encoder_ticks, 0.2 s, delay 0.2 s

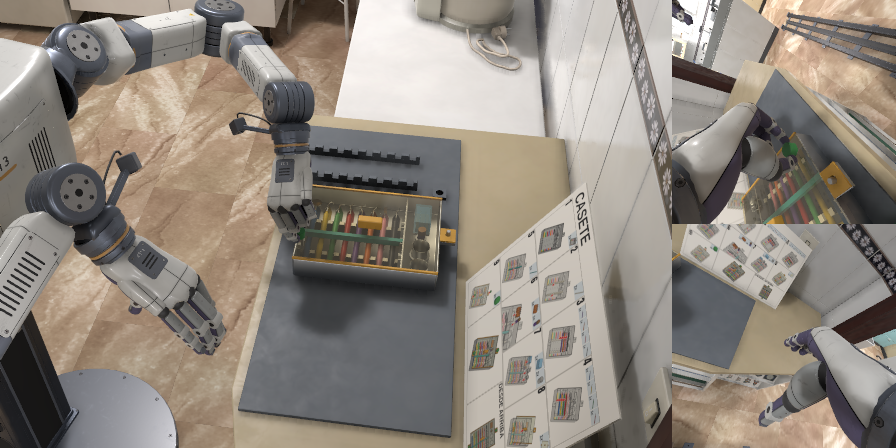R joints 95 48 -68 131 -108 101 -103, 449 -150 269, 0 0 -100, 100 0 0, 96, tips 15 -12 123, 21 106 124, 4 106 125, -13 107 122, -28 104 102. L joints 48 68 -51 120 90 -58 -50, 470 219 91, 31 2 -95, -7 100 0, 8, tips 16 -30 125, 16 -63 126, 6 -44 67, -10 -41 60, -21 -41 54. Torso joints 686. Base. Camera 840 -688 1078, -22 67 -71, 94 33 2
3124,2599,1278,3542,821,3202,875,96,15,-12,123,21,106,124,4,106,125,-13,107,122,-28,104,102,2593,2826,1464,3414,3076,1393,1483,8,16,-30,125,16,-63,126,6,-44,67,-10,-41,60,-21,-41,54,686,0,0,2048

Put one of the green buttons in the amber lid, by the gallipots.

3124,2600,1279,3542,821,3201,875,96,15,-12,123,21,106,124,4,106,125,-13,107,122,-28,104,102,2660,2730,1482,3186,3114,1313,1378,0,16,-36,123,16,-56,124,6,-44,67,-10,-41,59,-21,-41,53,686,0,0,2048
